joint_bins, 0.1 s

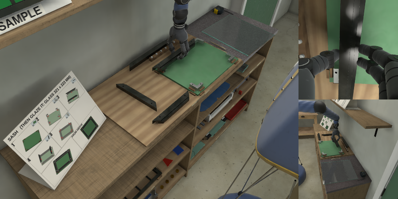R joints 101 49 -124 99 -63 3 -32, 759 -394 88, 0 0 -100, -99 17 0, 32, tips 0 -26 176, 15 29 177, -15 28 178. Torso joints 831. Base. Camera 162 823 1124, 37 -58 -73, -84 -54 0

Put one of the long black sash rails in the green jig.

128 129 128 127 128 128 125 30 128 128 128 128 128 128 128 128 128 128 128 128 128
